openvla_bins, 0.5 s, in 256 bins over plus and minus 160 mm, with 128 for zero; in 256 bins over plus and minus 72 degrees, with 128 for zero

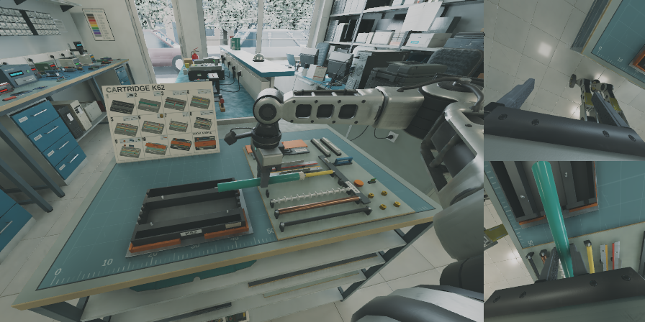R 58 52 483, 1 80 60, -19 -59 79, 23. L -478 158 136, 0 80 60, 91 -25 34, 110. Base. Head -25 37. Camera 428, 0 -80 -60

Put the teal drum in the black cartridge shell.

36 142 107 128 128 128 0 128 128 128 128 128 128 255 128 128 128 128 128
